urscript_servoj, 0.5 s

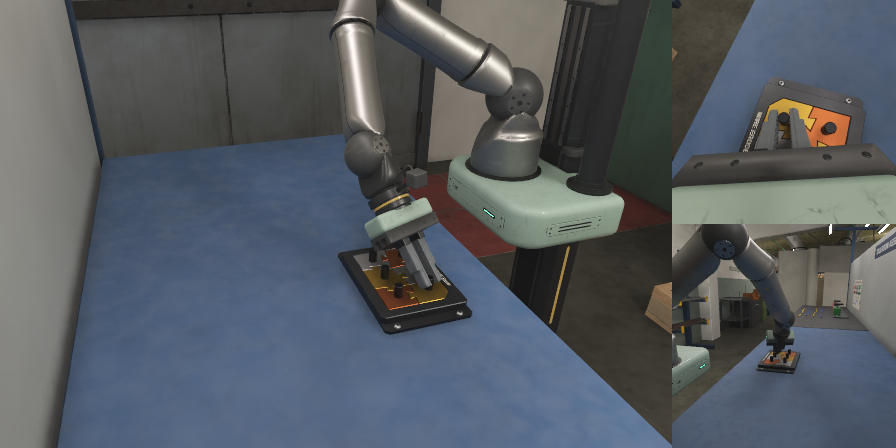R joints 22 55 59 119 -6 24 96, 385 320 37, -24 63 -74, 93 36 0, 13. Torso joints 530. Base. Camera 748 951 517, -28 -84 -47, -95 31 0
servoj([0.3905, 0.9601, 1.0370, 2.0849, -0.1005, 0.4233, 1.6692])
rq_move(224)
set_torso([0.530])
set_base([0.000, 0.000, 0.0000])

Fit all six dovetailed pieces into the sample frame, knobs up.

servoj([0.3934, 0.9607, 1.0366, 2.0861, -0.1007, 0.4238, 1.6666])
rq_move(178)
